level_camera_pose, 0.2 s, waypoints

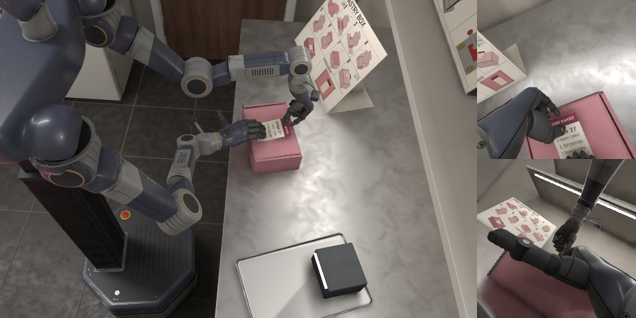R 73 1066 812, 67 68 29, 65 -73 21, 55, tips 123 11 38, 23 80 126, 4 83 126, -12 81 121, -27 83 109. L 192 1017 827, -47 85 -25, -80 -53 -28, 9, tips 15 -30 125, 15 -63 126, 7 -44 74, -10 -40 66, -21 -39 59. Base. Camera 1130, 2 83 56, 100 -2 0
R518767453567568529565427521055t500500500i500500500m500500500r500500500l500500500 L548754457453585475420447472009t500500500i500500500m500500500r500500500l500500500 B500500500

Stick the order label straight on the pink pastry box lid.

R518768453566569529566428521040i498500500m501485497 L549754457453585475420447471009t500499500
